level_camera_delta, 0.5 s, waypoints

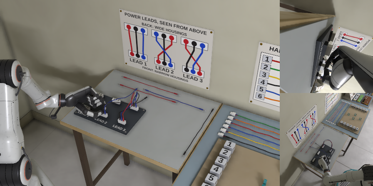R -241 1202 1309, 83 34 -44, 49 -5 87, 0, tips 22 53 155, 27 77 157, 10 64 88, -14 62 79, -32 59 72. Base. Camera 2030, -4 64 77, 100 6 0

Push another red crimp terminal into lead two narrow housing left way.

R495494503500500500505t501494500i498509499m499497514r500497510l501496509 B500500500
